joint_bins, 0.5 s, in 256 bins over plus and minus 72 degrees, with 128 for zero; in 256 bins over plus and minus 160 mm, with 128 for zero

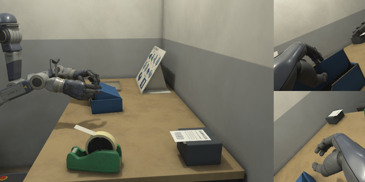R joints 7 3 -7 108 -6 -35 86, 581 -185 150, 78 55 -29, 58 -82 0, 24, tips 15 27 124, 24 66 126, 6 67 125, -10 40 66, -21 39 59. L joints -25 6 9 100 32 -24 -21, 553 -3 117, 60 -46 -66, -66 19 -73, 29, tips 15 -23 124, 24 -67 126, 6 -67 125, -10 -41 60, -21 -40 55. Torso joints 530. Base. Camera 671 -1208 422, 8 96 -27, 100 -9 -1

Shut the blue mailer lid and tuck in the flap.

131 145 130 130 138 110 120 64 128 128 128 128 128 128 128 128 128 128 128 128 128 128 128 134 123 124 121 181 138 75 69 128 130 128 128 127 128 128 128 128 128 128 130 128 128 129 128 128 128 128
